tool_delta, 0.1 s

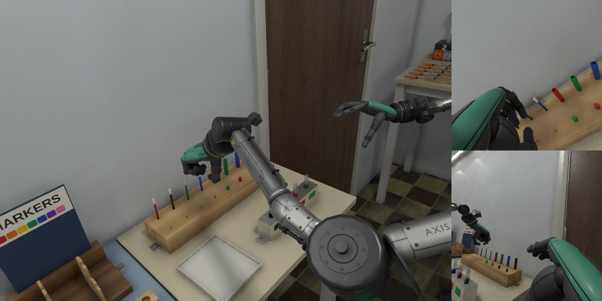R 327 469 855, -78 53 -34, -62 -70 35, 96, tips 15 -12 123, 21 106 124, 4 106 125, -13 107 122, -28 104 102. L -97 481 681, -7 99 7, 73 10 -68, 7, tips 17 -31 106, 18 -63 108, 6 -43 74, -9 -40 66, -22 -39 60. Base. Camera 610, -5 51 86, 100 10 0

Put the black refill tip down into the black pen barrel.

Rt500500500i500500500r500500500 L460467504501498490501t500501500i500499500m500500500r500500499l500500500 B500500500
